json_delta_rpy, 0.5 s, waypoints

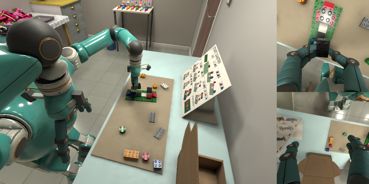R 311 -231 1117, 0 0 -100, 0 100 0, 126, tips 0 -75 146, 12 74 147, -12 74 147. L 446 214 907, 0 3 -100, 15 -99 -4, 26, tips 0 21 145, 12 -22 146, -12 -22 146. Base. Camera 475 -449 1454, -1 74 -67, 100 3 2

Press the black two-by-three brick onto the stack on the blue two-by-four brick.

{"right": {"position": {"x": 0.1, "y": -0.1, "z": -0.1}, "rotation": {"roll": -0.1, "pitch": 0.0, "yaw": 0.0}}, "left": {"position": {"x": -10.1, "y": 17.7, "z": -7.5}, "rotation": {"roll": 0.6, "pitch": 0.5, "yaw": -12.4}, "grip": 0.09, "thumb": {"thumb_x": 0.0, "thumb_y": -21.1, "thumb_z": -9.2}, "index": {"index_x": 0.0, "index_y": 18.6, "index_z": -6.1}, "middle": {"middle_x": 0.0, "middle_y": 16.9, "middle_z": -5.4}}}
